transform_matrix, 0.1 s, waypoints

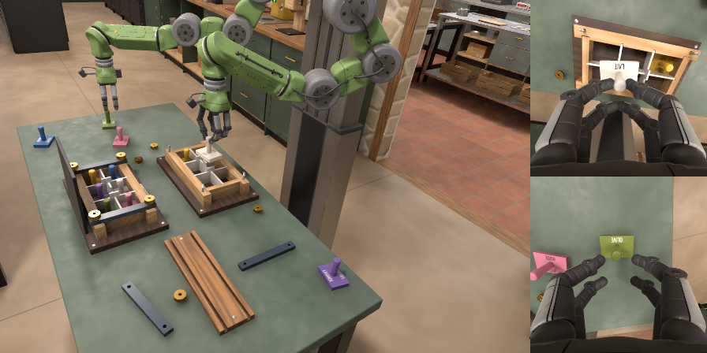R 528 -507 88, 0 0 -100, -23 -97 0, 36, tips 19 -26 147, 18 26 147, -18 26 146, -18 -26 146. L 371 35 173, 1 1 -100, 15 -99 -1, 12, tips 19 15 146, 18 -13 145, -18 -6 144, -18 5 144. Base. Camera 838 912 697, -51 -66 -55, -82 56 9
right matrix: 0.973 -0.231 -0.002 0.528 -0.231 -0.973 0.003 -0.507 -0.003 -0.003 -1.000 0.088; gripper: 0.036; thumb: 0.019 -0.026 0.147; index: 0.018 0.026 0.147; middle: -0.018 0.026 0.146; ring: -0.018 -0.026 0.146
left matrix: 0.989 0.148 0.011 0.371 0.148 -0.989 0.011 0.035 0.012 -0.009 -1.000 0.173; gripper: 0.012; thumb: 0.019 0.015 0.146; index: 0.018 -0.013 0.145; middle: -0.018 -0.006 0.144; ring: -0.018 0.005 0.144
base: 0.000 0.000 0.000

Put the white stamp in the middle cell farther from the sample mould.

right matrix: 0.970 -0.244 -0.003 0.529 -0.244 -0.970 -0.001 -0.506 -0.003 0.001 -1.000 0.088; thumb: 0.019 -0.025 0.147
left matrix: 0.998 0.063 0.000 0.353 0.063 -0.998 0.006 0.015 0.000 -0.006 -1.000 0.166; gripper: 0.000; thumb: 0.019 0.004 0.141; index: 0.018 0.002 0.139; middle: -0.018 0.006 0.138; ring: -0.018 -0.007 0.138
